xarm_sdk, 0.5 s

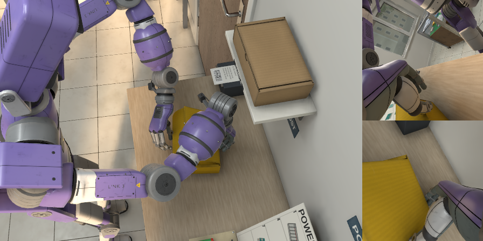R 499 -27 88, -52 -31 -80, 76 25 -60, 82, tips 15 0 124, 18 101 124, 4 94 126, -13 93 122. L 355 16 86, 27 -46 -85, 65 73 -19, 29, tips 17 -25 125, 21 -69 125, 5 -69 125, -13 -70 122. Base. Camera 323 -522 1214, 7 47 -88, 98 -18 -2
right.set_servo_cartesian([499.5, -27.0, 87.9, -143.2, 6.3, 112.5])
right.set_gripper_position(726)
right.move_thumb(15.0, 0.2, 124.3)
right.move_index(18.3, 100.5, 124.1)
right.move_middle(4.1, 93.9, 125.5)
right.move_ring(-12.6, 93.5, 121.7)
left.set_servo_cartesian([355.2, 16.3, 86.1, -167.3, 29.7, 144.7])
left.set_gripper_position(256)
left.move_thumb(17.1, -25.2, 124.5)
left.move_index(21.3, -69.3, 125.3)
left.move_middle(4.5, -68.9, 125.1)
left.move_ring(-12.7, -70.2, 121.6)
base.move(0.0, 0.0, 0.0)

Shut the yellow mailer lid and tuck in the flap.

right.set_servo_cartesian([496.0, -25.7, 85.9, -142.2, 6.0, 113.1])
right.set_gripper_position(609)
right.move_thumb(15.3, 1.2, 124.8)
right.move_index(23.5, 87.9, 126.4)
right.move_middle(4.3, 92.6, 125.6)
right.move_ring(-12.5, 93.7, 121.7)
left.set_servo_cartesian([380.1, 11.6, 85.1, -167.1, 29.7, 147.2])
left.set_gripper_position(310)
left.move_thumb(9.1, -19.2, 124.5)
left.move_index(21.3, -69.2, 126.0)
left.move_middle(4.5, -68.8, 125.2)
left.move_ring(-12.7, -70.1, 121.7)
